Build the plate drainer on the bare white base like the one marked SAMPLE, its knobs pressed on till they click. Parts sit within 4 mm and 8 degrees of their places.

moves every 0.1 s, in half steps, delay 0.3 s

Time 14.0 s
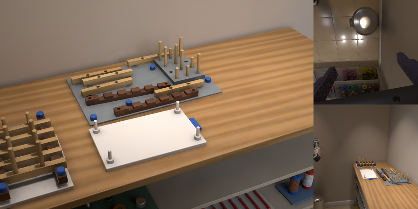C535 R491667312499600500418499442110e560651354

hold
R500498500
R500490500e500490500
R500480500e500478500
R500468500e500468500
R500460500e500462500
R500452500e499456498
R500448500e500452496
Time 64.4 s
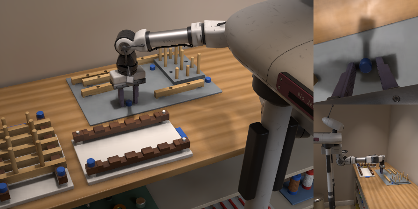C535 R481710555500600501408500461023e570638539

hold
R500486500
R498470497
R486454478
R472448456
R454456429
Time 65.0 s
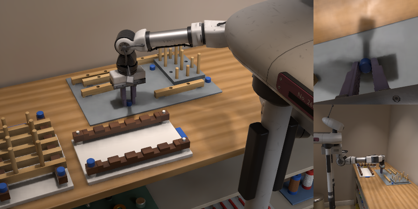C535 R481709555500600501408500461021e570638539

R445468412
R440478403
R438482404
R438482404
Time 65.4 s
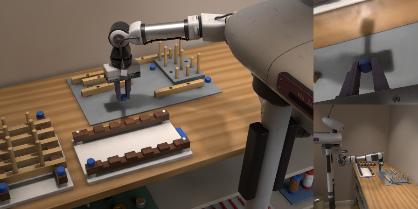C535 R476699547499600501408500461021e566632538

R437482403
R439482401
R441484405
R446494416
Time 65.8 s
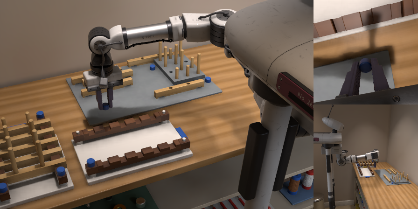C535 R463695528500600501408500461021e553630534

R454506429
R471516455
R486520478
R496514493
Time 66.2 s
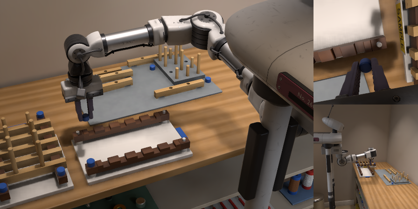C535 R451692508500600501408500461021e539629528

hold
R500500500
hold
hold
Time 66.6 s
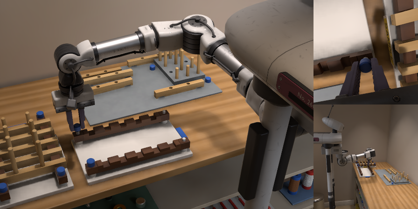C535 R447696502500600500408500461021e534630525

R500498500501500502500
R500496500504500502500
R501496502507500503500
R499500503509500503500
R499502503510500505500
R500502500509500503500
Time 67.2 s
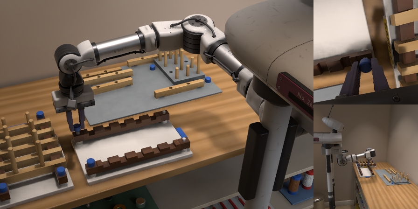C535 R447695502499600502408499461021e534630525

R500502500507500503500
R500502500504500502500
hold
hold
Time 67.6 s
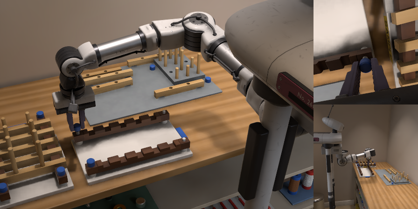C535 R447695502496600509408500461021e535628525

hold
R499504498492500495500
R499508498486500493500
R499512498
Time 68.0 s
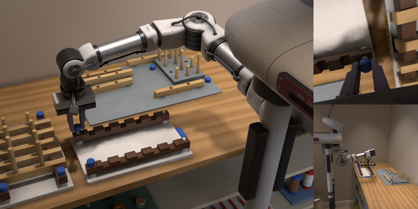C535 R447696502495599510408499461021e535628525

R500514500
R502514499
R500510500
R500508500
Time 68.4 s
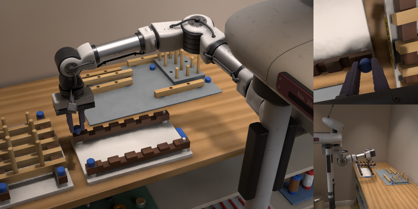C535 R447697502498600504408500461021e534630525

hold
hold
R500502500499500498510
R500502500499500498509
hold
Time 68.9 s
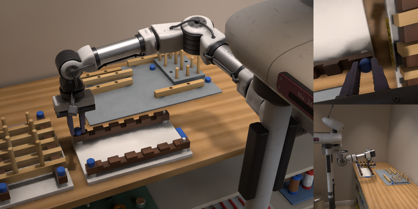C535 R447699502498600504408500461021e534631525

hold
hold
hold
R498492501
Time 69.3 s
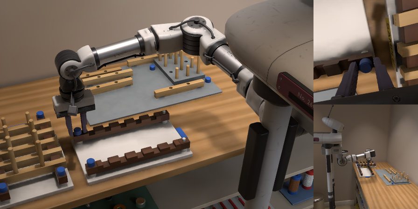C535 R447699502499600503408500461030e534631525

R498480501
R500474500498500501500
R502480499494500499500
R502490499
R500496500
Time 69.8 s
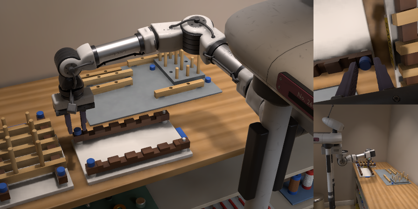C535 R447697502499600503408500461030e534631525

hold
R500500500500500500470
R500500500
hold
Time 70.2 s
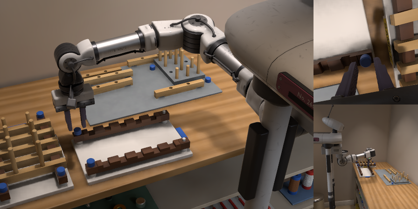C535 R447695502499600501408500461030e534630525

hold
hold
hold
R500502500
R500506500
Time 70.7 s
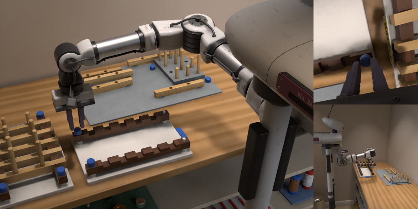C535 R447695502499600501408500461012e534630525

R500512500
R500518500
R500522500
R500532500
